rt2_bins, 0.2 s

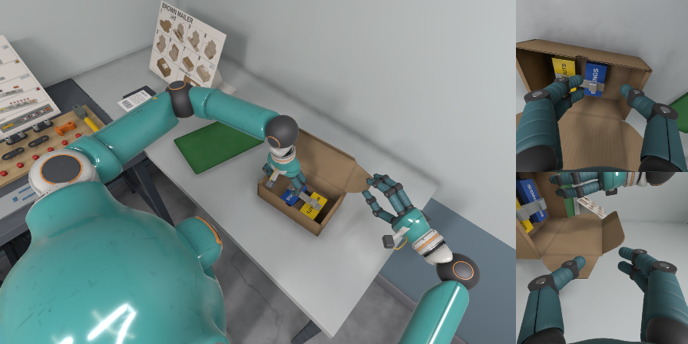R 542 -191 208, 23 97 1, -8 1 100, 47, tips 0 -33 146, 12 32 147, -12 31 147. L 457 8 111, 16 -1 -99, -21 98 -5, 53, tips 0 35 146, 12 -35 147, -12 -34 146. Base. Camera 74 -247 759, 44 42 -80, 71 -71 2

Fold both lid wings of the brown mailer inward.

0 129 130 127 101 112 125 148 128 126 128 128 130 128 128 130 128 135 142 137 122 107 119 134 128 129 128 128 126 128 128 125 128 128 128 128
